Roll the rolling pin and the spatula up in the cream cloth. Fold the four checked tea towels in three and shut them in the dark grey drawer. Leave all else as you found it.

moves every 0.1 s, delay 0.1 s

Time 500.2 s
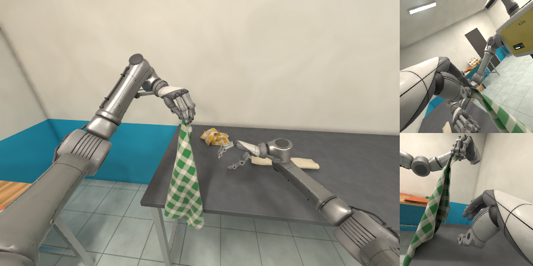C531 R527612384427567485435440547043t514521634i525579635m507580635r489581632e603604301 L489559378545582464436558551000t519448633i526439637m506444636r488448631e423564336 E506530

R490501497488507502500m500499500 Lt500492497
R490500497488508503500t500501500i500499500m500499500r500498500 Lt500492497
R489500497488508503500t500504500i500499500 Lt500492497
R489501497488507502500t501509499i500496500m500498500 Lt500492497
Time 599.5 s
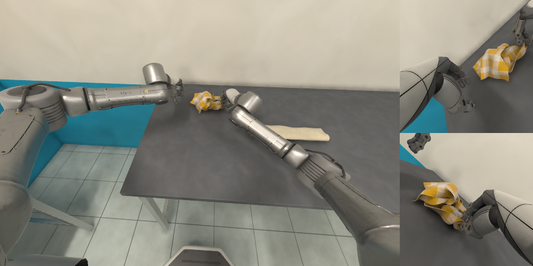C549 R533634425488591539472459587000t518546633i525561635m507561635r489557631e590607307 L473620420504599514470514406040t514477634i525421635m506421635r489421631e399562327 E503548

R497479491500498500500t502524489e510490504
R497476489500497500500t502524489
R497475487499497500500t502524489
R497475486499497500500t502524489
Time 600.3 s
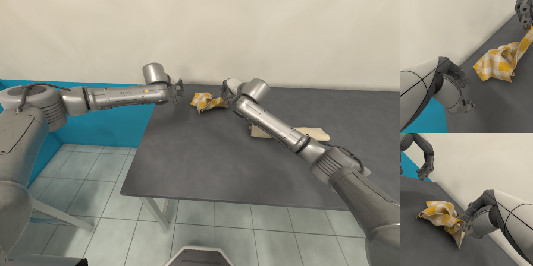C549 R530616416485591538467459585000t518546633i525561635m507562635r489556631e599601308 L473620420504599514470514406040t514477634i525421635m506421635r489421631e399562328 E503548

Rt502524488
Rt502524488
Rt502524489
R500498499500499500500t502524489 Li500501500m500501500
R499493497500497500500t502524489 L498496497502503499500
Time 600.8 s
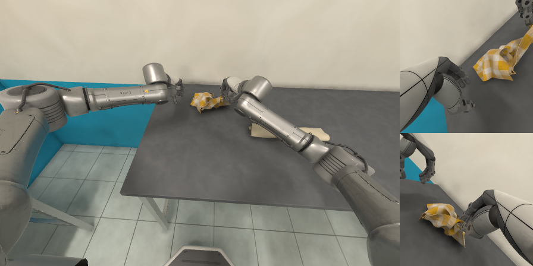C549 R530614415484591538465459584000t518546633i525561635m507562635r489556631e600600308 L473620420504599514470514406040t514477634i525421635m506421635r489421631e399562327 E503548

R498486496501496501500t502524488 L496493496503505499500r500501500
R496480495501495501500t502524488 L493491495503506498500
R495478494501495501500t502524488 L492490495503507498500t500499500i500501500
R495476493501495501500t502524489 L491489495504507498500t500496499i500502500m500501500
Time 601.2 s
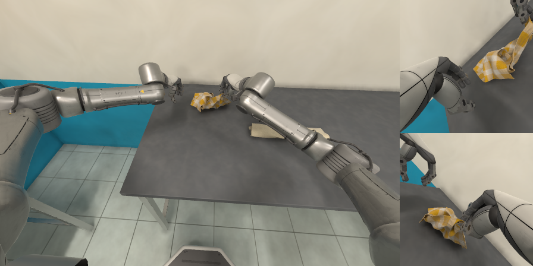C549 R529609414482591538461458582000t518546633i525561635m507562635r489556631e603597308 L471618420507598517465518408039t514477634i525422635m506422635r489421631e395562326 E503548

R494473493501495501500t502524489 L491488495504507498500t500499500i500501500r500501500
R494470493501495501500t502524489 L490487494503507498500t500497500i500501500
R494469492501495501500t502524489 L490486493503506498500t500501500
R494468492502495500500t502524488 L491485493503506498500
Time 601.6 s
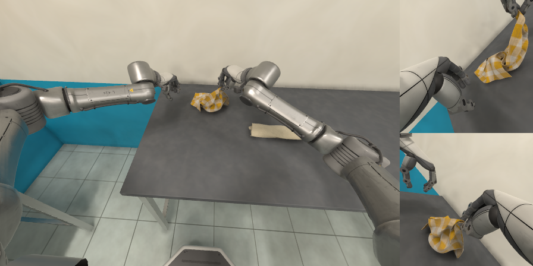C549 R526598412478590538456456578000t518546633i525561635m507562635r489556631e605591310 L467613418511597521456524413036t514475634i525423635m506423635r489422631e388559322 E503548

R494468491501495500500t502524488 L491485493503506498500t500501500
R495468491501495501500t502524489e506478507 L492485493504507498500
R497469491501495501500t502524489 L494486493504507498500m500501500r500501500
R498469491501495501500t502524489 L496486493503507498500t500497500i500501500
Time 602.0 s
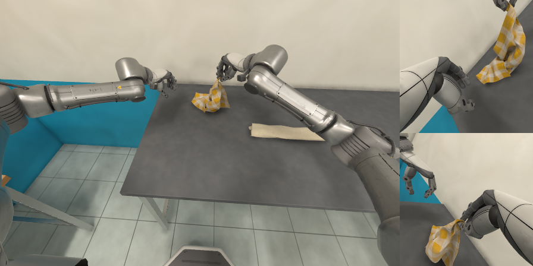C549 R524585408474589538450454574000t518546633i525561635m507562635r489556631e608583313 L464607416516596525449530419036t514475634i525424635m506423635r489422631e382555318 E503548

R499470491501495501500t502524489m499492496 L497486492503507498500t500492499i500504500m500502500
R500472490501494501500t502524488 L498487492503508497500t500499500i500501500m500500501
R500472490502494502500t502524488 L498488492503509496500e495480497
R501472489501494502500t502524488 L499488491503510496500t499504501i500498500
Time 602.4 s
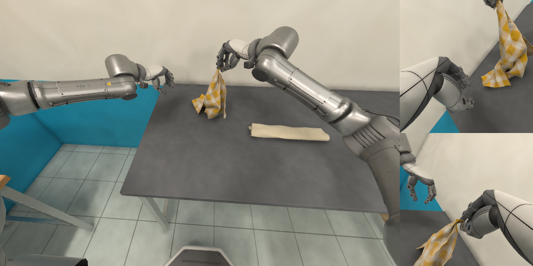C549 R523572405470588537445453569000t518546633i525561635m506562635r489556631e612575314 L462601413522594528441535427029t515471633i525426635m506424635r489423631e378551314 E503548

R501472489501494501500t502524489 L499488491503510496500
R501474489501495501500t502524489 L500488491502509496500m500501499
R501478490501496502500t502524489 L502490492502508496500
R501478490501495502500t502524489 L501490492502507496500t500499500r500501500e523442508
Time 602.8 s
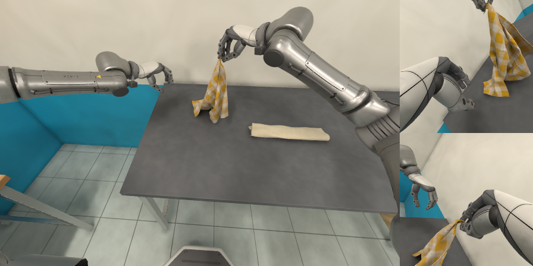C549 R523560401466587536441450563000t518546633i525561635m506562635r489556631e615568314 L462596410532591528434542438035t514475634i525424635m506424636r489423631e377538313 E503548

R501476489501494502500t502524489 L499488491502508497500
R501473487501494502500t502524488 L498487488502510497500
R500472486502495501500t502524488 L498489487502510496500
R500472486502495501500t502524488 L498490488502510496500i500501500
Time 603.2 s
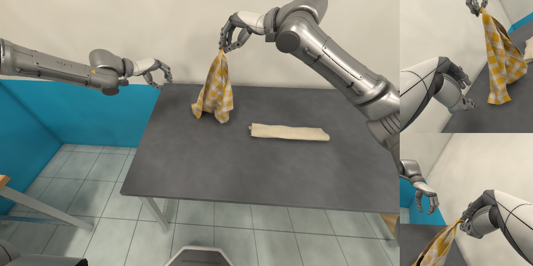C549 R522551396460585535437447558000t518546633i525561635m506562635r489556631e617562313 L462591407540587527429549449033t515474634i525424635m506425635r489424631e384518314 E503548

R500473487501494502500t502524489 L499489490503511496500e503500503
R500474487501494502500t502524489 L500490490503511495500e499507502
R501474487501494502500t502524489 L499491490502510495500e497510501
R501475486501494501500t502524489 L498490490502510496500m500501500e497511501
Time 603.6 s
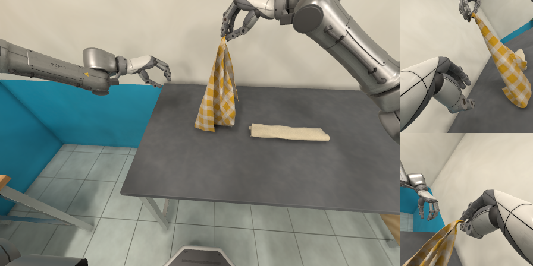C548 R522539391456583533434445551000t518546633i525561635m506562635r489556631e619556313 L462586403550583524426555462033t515474634i525425635m506425635r489424631e384517314 E503548

R501476486501494501500t502524489 L499489490503510496500e497512502
R500478487501494502500t502524488 L500491490502510495500e499511503
R501478487501495502500t502524488 L500491491501509495500
R501479487501495501500t502524488 L501491491501507496500
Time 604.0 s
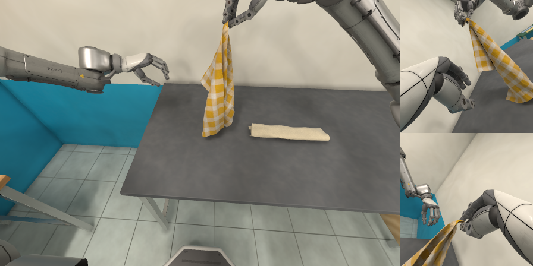C548 R522529386451582531431442544000t518546633i525561635m506562635r489556631e620551313 L461582398558579519425561476033t515474634i525425635m506425635r489424631e382521313 E503548

R502477486501495501500t502524489 L502490489501507497500
R502477485500496502500t502524489 L503490489500507496500t500499499r500501500
R502478485500496502500t502524489 L504490489500507496500
R502479485501495501500t502524489 L505491489500508497500t500499500
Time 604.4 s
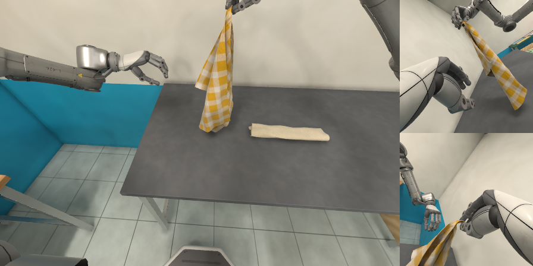C548 R523520380448580528429441539000t518546633i525561635m506562635r489556631e621547312 L462578394564576513426566484032t515473634i525425635m506425635r489425631e382521313 E503548

R502478485501495501500t502524488 L505491489500508497500
R502479485500496501500t502524488 L505492489500507496500
R502480485500496502500t502524488 L505492489500507496500
R502481486501496502500t502524489 L506492490500507496500i500501500
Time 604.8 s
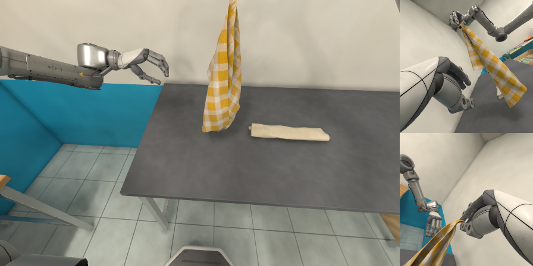C549 R523511374445579525428439533000t518546633i525561635m506562635r489556631e621543312 L464575390569572506428569493031t515473634i525425635m506425635r489425631e382521314 E503548

R502482487501495501500t502524489 L506492490500508496500
R502485488500495501500t502524489 L505493491500508497500
R502486490500496502500t502524489 L504494492501507497500
R502488491501496502500t502524488 L504495493501507496500
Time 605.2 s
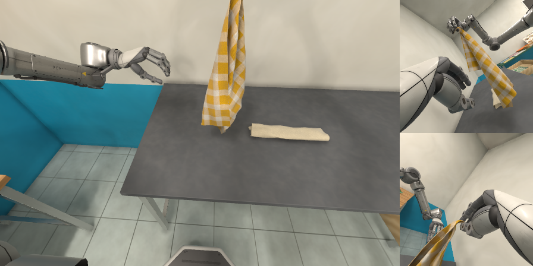C548 R524504369441578522427437528000t518546633i525561635m506562635r489556631e620541312 L466572386573568498432573501031t515473634i525426635m506425635r489425631e384522316 E503548

R502490492501495501500t502524488 L504495494500507496500
R501492493500496501500t502524488 L503497496500506497500
Rt502524489
R500498498t502524489
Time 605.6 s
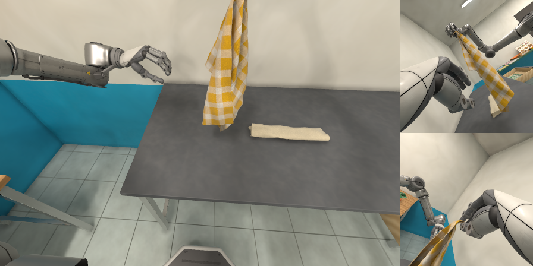C548 R524499366439577519427436523000t518546633i525561635m506562635r489556631e620540313 L468570383576565491436576508031t515473634i525426635m506425635r489425631e386524318 E503548

Rt502524489
Rt502524489
Rt502524488
Rt502524488
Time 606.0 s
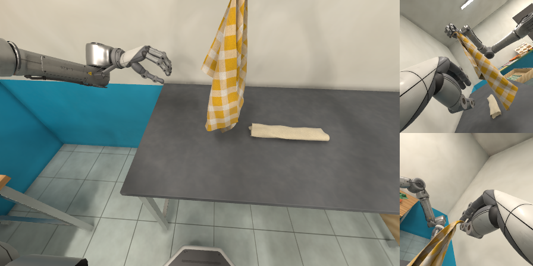C548 R524499366438576519427436523000t518546633i525561635m506562635r489556631e620540313 L468570383576564491436577508031t515473634i525426635m506425635r489425631e387524318 E503548

Rt502524489
R500499498501500500500t502524489 L500499498500501500500
Rt502524489
Rt502524488
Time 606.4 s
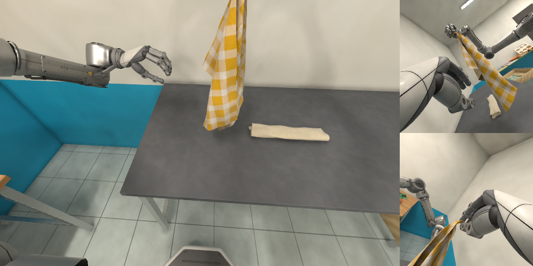C549 R524499366438576519427435523000t518546633i525561635m506562635r489556631e620540313 L468570383576564491436577509031t515473634i525426635m506425635r489425631e387524318 E503548

R501499499t502524488
Rt502524488 E494489
Rt502524489 E483467
Rt502524489 E472444
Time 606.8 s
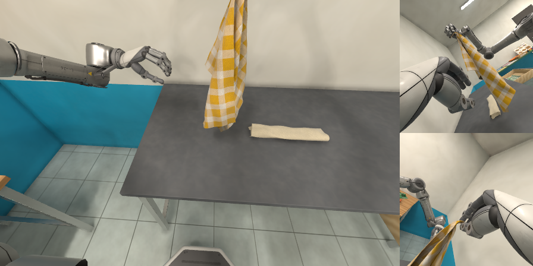C548 R524499366438576519427435522000t518546633i525561635m506562635r489556631e619540313 L467570383576564491436577508031t515473634i525426635m506425635r489425631e386525318 E503547

Rt502524489 E468437
Rt502524489 E476452
Rt502524488
Rt502524488
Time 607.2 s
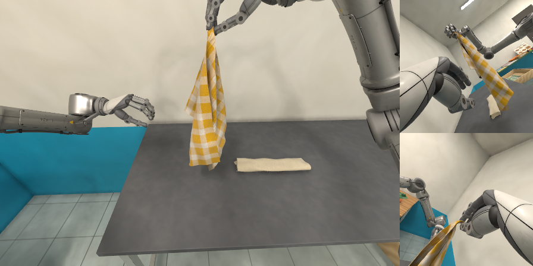C535 R508504365437576512425435514000t518546633i525561635m506562635r489556631e609545323 L450575376577564499436577501031t515473634i525426635m506425635r489425631e377529302 E496534

Rt502524488
Rt502524489
Rt502524489
Rt502524489
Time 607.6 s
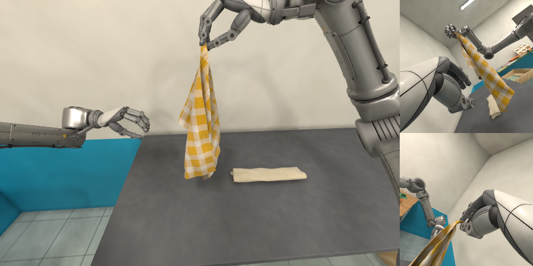C533 R506505365436576511425435513000t518546633i525561635m506562635r489556631e608546325 L448575374577564501436577500031t515473634i525426635m506425635r489425631e376530299 E495532

Rt502524489
Rt502524488
Rt502524488
Rt502524488
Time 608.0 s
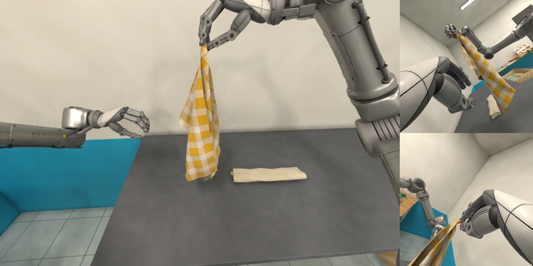C533 R506505365436576511425435513000t518546633i525561635m506562635r489556631e608546325 L448575374577564501436577500031t515473634i525426635m506425635r489425631e376530299 E495532

Rt502524489
Rt502524489
Rt502524489
Rt502524489
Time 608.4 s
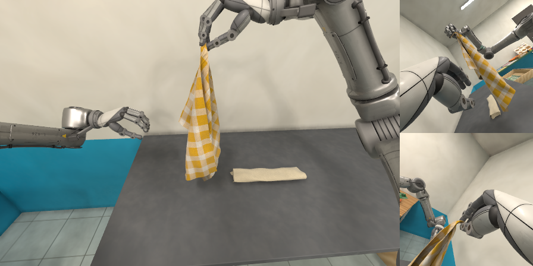C533 R506505365436576511425435513000t518546633i525561635m506562635r489556631e608546325 L448575374577564501436577500031t515473634i525426635m506425635r489425631e376530299 E495532

Rt502524488
Rt502524488
Rt502524488
Rt502524489
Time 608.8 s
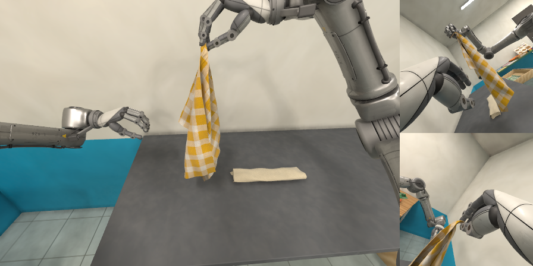C533 R506505365436576511425435513000t518546633i525561635m506562635r489556631e608546325 L448575374577564501436577500031t515473634i525426635m506425635r489425631e376530299 E495532

Rt502524489
Rt502524489
Rt502524489
Rt502524488
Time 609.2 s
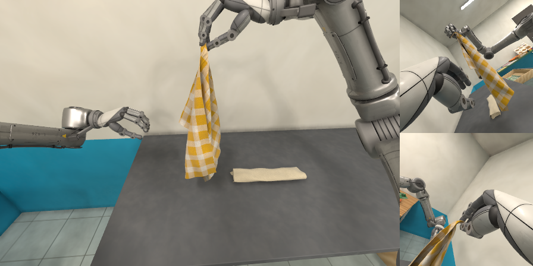C533 R506505365436576511425435513000t518546633i525561635m506562635r489556631e608546325 L448575374577564501436577500031t515473634i525426635m506425635r489425631e376530299 E495532

Rt502524488
Rt502524488
Rt502524489
Rt502524489
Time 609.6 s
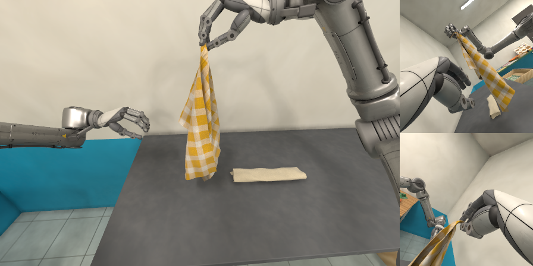C533 R506505365436576511425435513000t518546633i525561635m506562635r489556631e608546325 L448575374577564501436577500031t515473634i525426635m506425635r489425631e376530299 E495532

Rt502524489
Rt502524489
Rt502524488 L502497499496498500500m500501500r500501500
Rt502524488 L504495500491496501500
Rt502524488 L506494500487495502500
Rt502524489 L507493500486494502500
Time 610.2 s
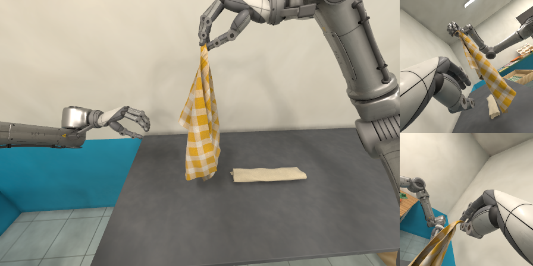C533 R506505365436576511425435513000t518546633i525561635m506562635r489556631e608546325 L449575374576565499435576493030t515473634i525426635m506426635r489426631e376529299 E495532

Rt502524489 L509491500486494502500e501495499
Rt502524489 L510490499487495502500
Rt502524489 L510490499487495502500
Rt502524488 L510489500486494502500m500499500
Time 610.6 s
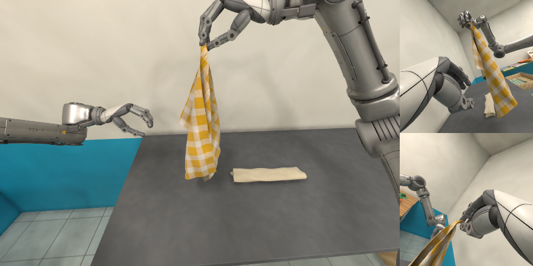C533 R506505365436576511425435513000t518546633i525561635m506562635r489556631e608546325 L452572375575566491435570472030t515473634i525426635m506426635r489426631e376525298 E495532

Rt502524488 L511489500486494502500i500501500m500500501
Rt502524488 L512488500487494502500
Rt502524489 L512488499487495502500t500499500m500501500e503495501
Rt502524489 L512487499487495501500e503496501
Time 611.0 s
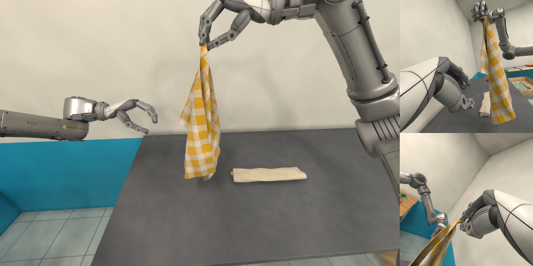C533 R506505365436576511425435513000t518546633i525561635m506562635r489556631e607546325 L457567375574565483436561453030t515473634i524427635m506426636r489426631e378520297 E495532

Rt502524489 L512488500486494501500e506492502
Rt502524489 L513488500486494502500
Rt502524488 L513488500487494502500
Rt502524488 L513487499487495502500e506493502
